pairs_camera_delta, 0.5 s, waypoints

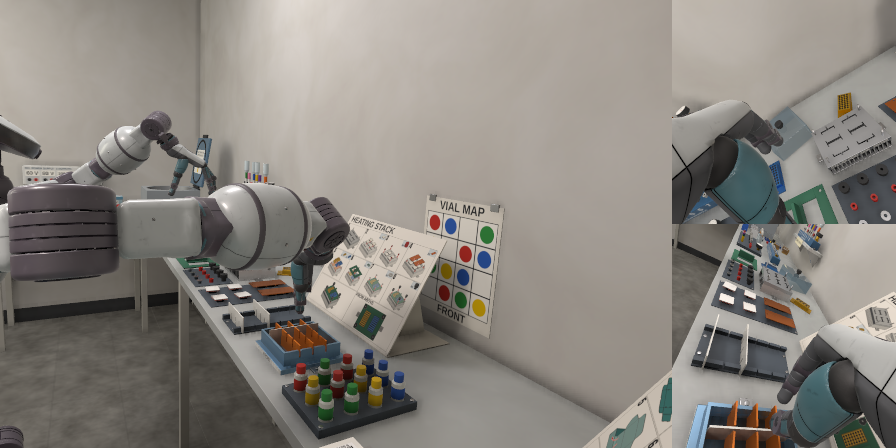R -84 180 1034, -11 96 26, -11 -27 96, 3, tips 21 41 154, 24 74 155, 9 54 92. L -513 -118 1593, -5 99 16, -84 4 -55, 119, tips 22 14 152, 30 -130 154, 6 -130 154. Base. Camera 458, 5 -99 -16

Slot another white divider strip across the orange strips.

R: position x=-31 y=-63 z=+29 rotation rx=-0.7 ry=+26.2 rz=+3.7 grip=-1 thumb thumb_x=+0 thumb_y=+0 thumb_z=+0 index index_x=+0 index_y=+0 index_z=+0 middle middle_x=+0 middle_y=+0 middle_z=+0 | L: position x=+0 y=+0 z=+0 | base forward=+0 left=+0 turn_left=+0.0
